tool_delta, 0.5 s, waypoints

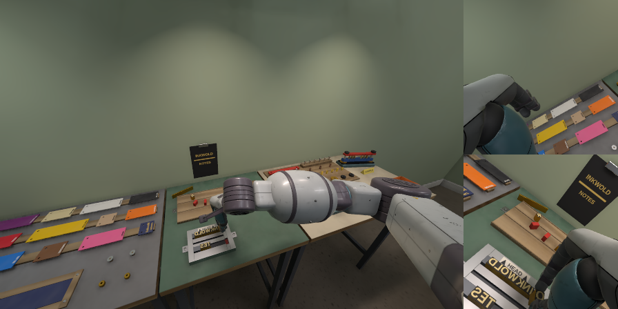R -42 519 390, 3 100 -4, -39 5 92, 3, tips 21 41 153, 24 74 155, 9 54 86. L -508 119 182, 0 100 0, 35 0 -94, 119, tips 22 14 152, 30 -130 154, 6 -130 154. Camera 597, 0 48 88, 100 0 0

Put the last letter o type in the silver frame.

R542470511504500525497t501505499i501495499m500500500 L500500500
